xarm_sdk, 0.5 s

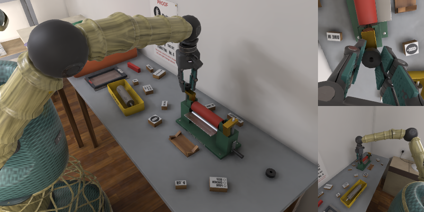R 718 161 178, -1 2 -100, -98 -21 0, 28. Camera 692 -680 722, -9 79 -61, 100 6 -6
arm.set_servo_cartesian([718.0, 160.8, 177.7, 179.9, 1.1, -77.7])
arm.set_gripper_position(214)

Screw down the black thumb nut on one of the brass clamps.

arm.set_servo_cartesian([719.3, 164.0, 178.4, 179.3, 0.5, -109.7])
arm.set_gripper_position(331)
